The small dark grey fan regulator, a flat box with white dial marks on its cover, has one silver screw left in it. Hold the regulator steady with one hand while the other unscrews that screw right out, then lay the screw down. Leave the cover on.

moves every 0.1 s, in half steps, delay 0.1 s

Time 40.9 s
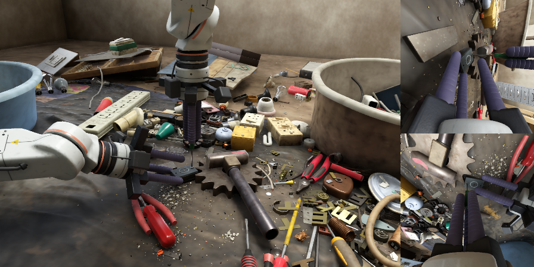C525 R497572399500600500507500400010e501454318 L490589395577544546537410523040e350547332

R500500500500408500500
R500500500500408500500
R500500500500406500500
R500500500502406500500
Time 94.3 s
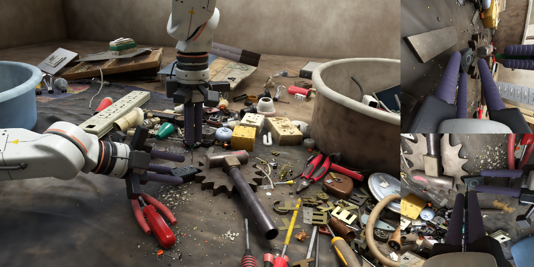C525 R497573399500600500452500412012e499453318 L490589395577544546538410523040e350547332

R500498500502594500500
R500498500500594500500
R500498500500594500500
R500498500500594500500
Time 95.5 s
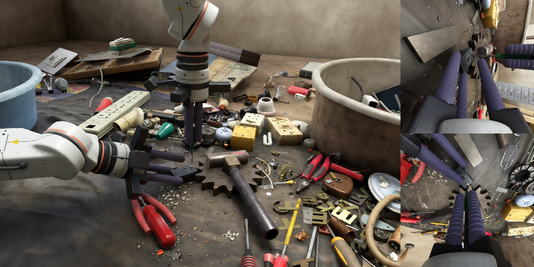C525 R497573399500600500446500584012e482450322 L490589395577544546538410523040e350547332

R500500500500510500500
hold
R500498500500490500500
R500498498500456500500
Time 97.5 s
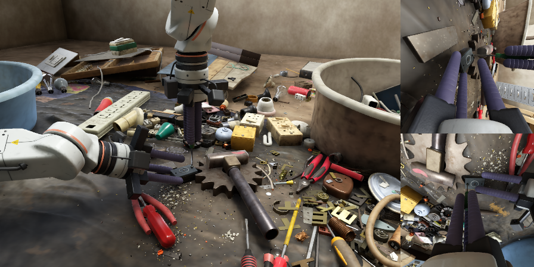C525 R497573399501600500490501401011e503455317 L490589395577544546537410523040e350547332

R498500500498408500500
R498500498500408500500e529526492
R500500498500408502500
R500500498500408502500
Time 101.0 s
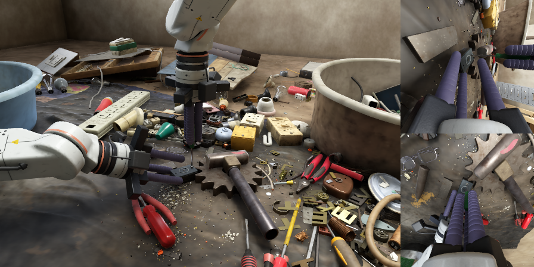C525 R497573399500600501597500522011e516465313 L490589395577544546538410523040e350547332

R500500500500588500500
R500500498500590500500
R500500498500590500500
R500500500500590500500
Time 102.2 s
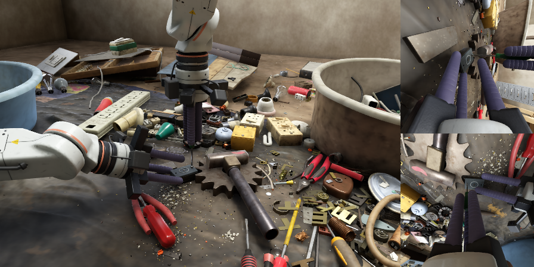C525 R497573399500600500477500403012e502455318 L490589395577544546538410523040e350547332

R500498500500594500500
R500498500500594500500
R500498500502594500500
R498498498500594500500
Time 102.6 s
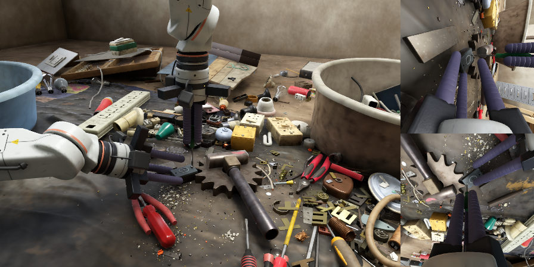C525 R497573399500600500418500442011e496452319 L490589395577544546538410523040e350547332

R500498498500594500500
R500498498500594500500
R500498500500594500500
R500498500500594500500
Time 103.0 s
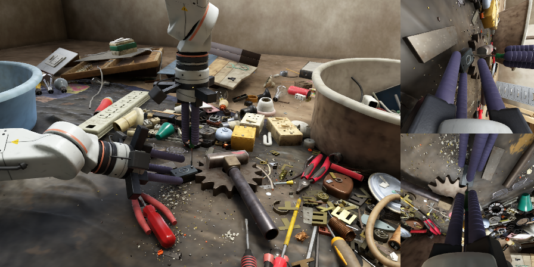C525 R497573399500600500402500520012e487450321 L490589395577544546538410523040e350547332

R500498500500594500500
R500498500500592500500
R500498500500592500500
R500500498500580500490
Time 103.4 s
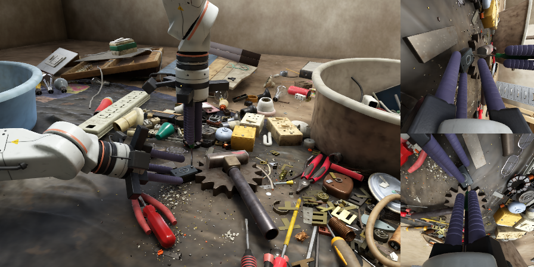C525 R497573399500600500439500579012e481450322 L490589395577544546538410523040e350547332

R500500498500544500500
R500500498500510498500
hold
R500500498500490500500
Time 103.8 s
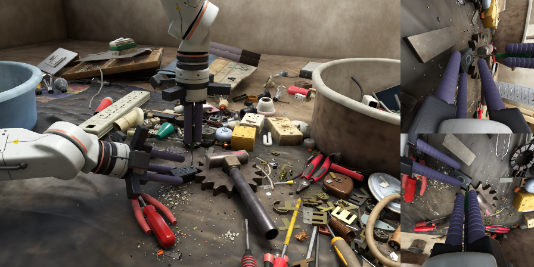C525 R497573399500600500463500593011e480450322 L490589395577544546538410523040e350547332

R500500498498456500500
R500500498498422500500
R500500498500410500500
R500500498500406502500
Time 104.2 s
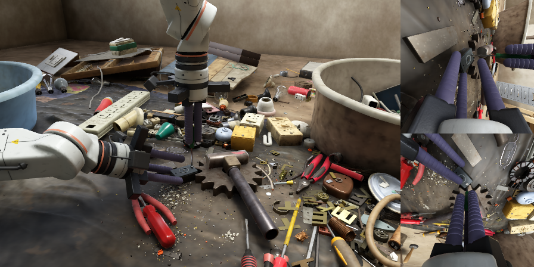C525 R497573399501600500436500577011e482450322 L490589395577544546538410523040e350547332

R500500498498404500500
R500500498498404500500e540514497
R500500498498406500500
R500500498498406502500
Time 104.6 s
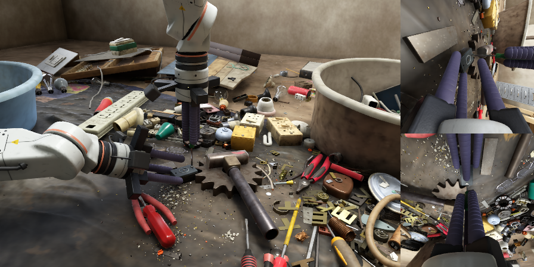C525 R497573399501600501400501507010e491450320 L490589395577544546538410523040e350547332

R500500498498404500500
R500500498498404500500
R500500498498406500500
R500500498498404500500
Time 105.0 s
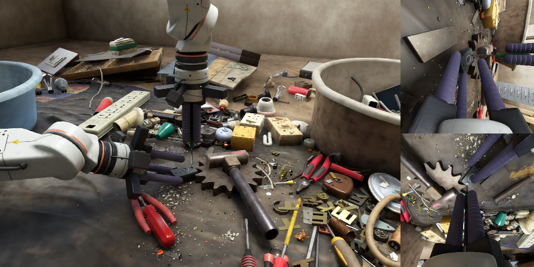C525 R497573399500600501416501446010e496452319 L490589395577544546538410523040e350547332

R500500498500404500500
R500500498500406500500
R500500498498406500500
R500500500498404500500
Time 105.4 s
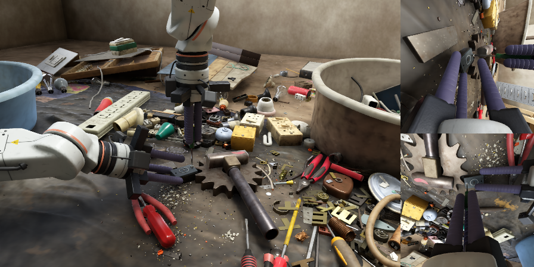C525 R497573399500600501481501402010e503455317 L490589395577544546538410523040e350547332

R500500498500406500500
R500500498500408500500
R500500500500408500500
R500500500500408500500e525528494
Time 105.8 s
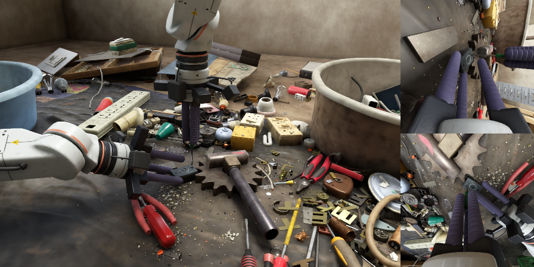C525 R497573399500600500542500409010e507457316 L490589395577544546538410523040e350547332

R500500500500410500500
R500500500500408500500
R500500500500408500500
R500500500500410500500
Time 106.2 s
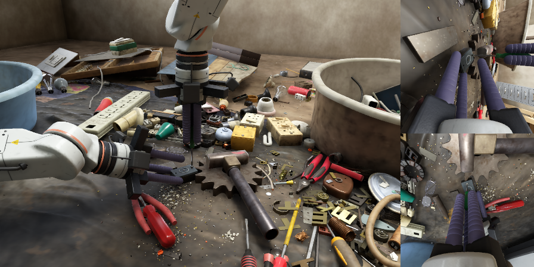C525 R497573399500600500590500457010e512462315 L490589395577544546537410523040e350548332

R500500498500412500500
R500500498500430500509
R500500500500464502500
hold
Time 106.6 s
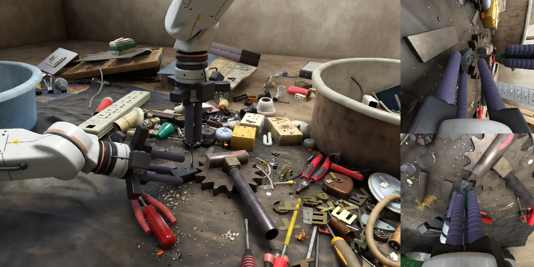C525 R497573399500600500598500518010e515465313 L490589395577544546537410523040e350548332

hold
hold
hold
hold
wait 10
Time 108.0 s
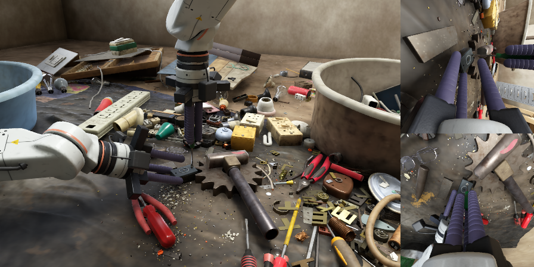C525 R497573399500600500598500522011e515465313 L490589395577544546538410523040e350547332

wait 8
R498500498500536500500e498502502
R498500498500574500500
R500500500500586500500
R500500500500588500500
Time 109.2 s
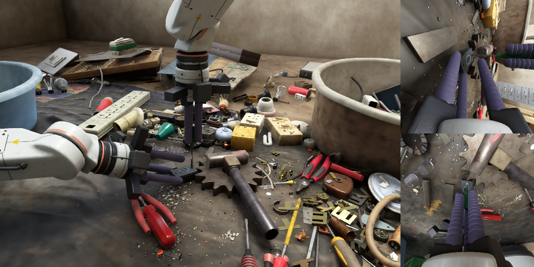C525 R497573399500600500599500486012e515464314 L490589395577544546538410523040e350547332

R500500500500590500500
R500500498500590500500
R500500500500590500500
R500500500500590500500e481492506
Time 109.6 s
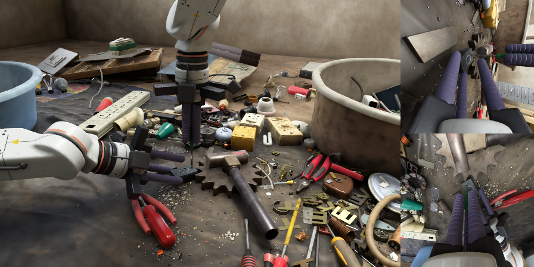C525 R497573399500600500568500426011e510460315 L490589395577544546538410523040e350547332

R500498500500590500500
R500498500500592500500
R500498500500592500500
R500498500500594500500
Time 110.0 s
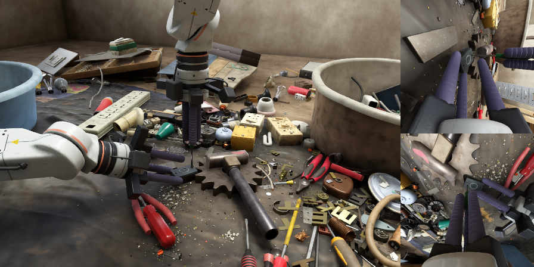C525 R497573399500600500504500400012e505456317 L490589395577544546538410523040e350547332

R500498498500594500500
R500498498500594500500
R500498500500594500500
R500498500500594500500
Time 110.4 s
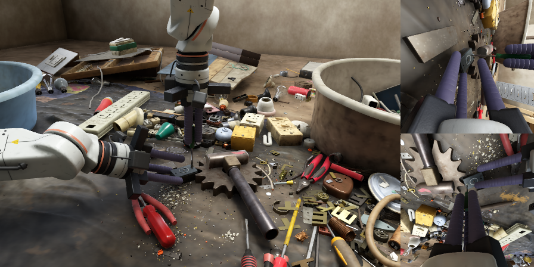C525 R497573399500600500437500422012e499453318 L490589395577544546538410523040e350547332

R500498500500594500500
R500498500500594500500
R500498500500594500500
R500498500500594500500e475500506
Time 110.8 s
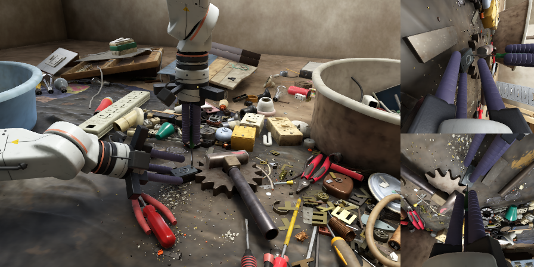C525 R497573399500600500401500484012e492451320 L490589395577544546538410523040e350547332

R500498500500594500500
R500498498500594500500
R500498498500594500500
R498498500500594500500
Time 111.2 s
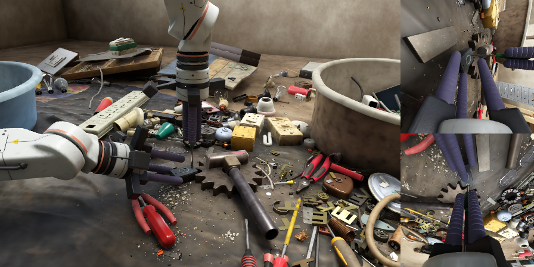C525 R497573399500600500415500553012e487450321 L490589395577544546538410523040e350547332

R500498500500592500500
R500498500500580498490
R500500498500544500500
R500500500500510500500
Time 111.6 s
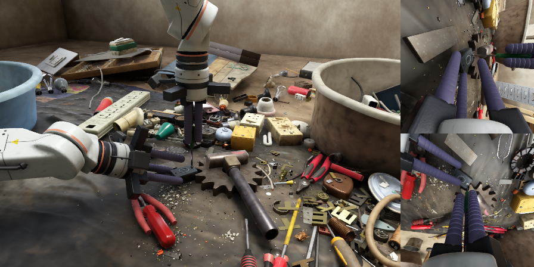C525 R497573399500600500463500593011e480450322 L490589395577544546538410523040e350547332

hold
R500500500500490500500
R500500500502456500500
R500500500502424500500
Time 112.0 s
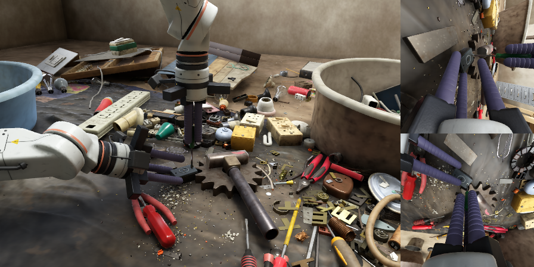C525 R497573399500600500450500586010e481450322 L490589395577544546538410523040e350547332

R500500498500410500500
R498500498500406502500
R500500498500404502500
R498500500500406500500
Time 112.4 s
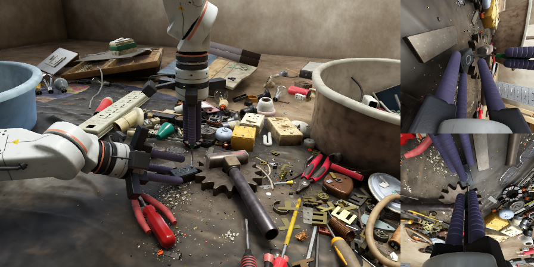C525 R497573399500600501409500542010e486450321 L490589395577544546538410523040e350547332

R498500500498404500500
R500500498498404502500
R500500498500406502500
R500500498500404502500
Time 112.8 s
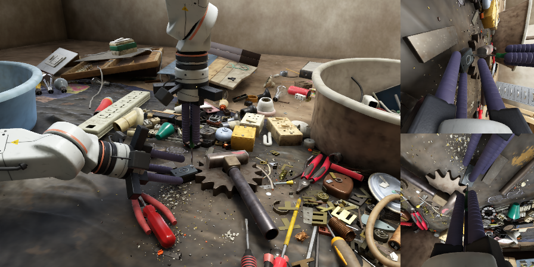C525 R497573399500600501407501463010e493451320 L490589395577544546538410523040e350547332

R498500498498404500500
R498500498498406500500
R500500498498404502500e535522493
R500500498498404502500
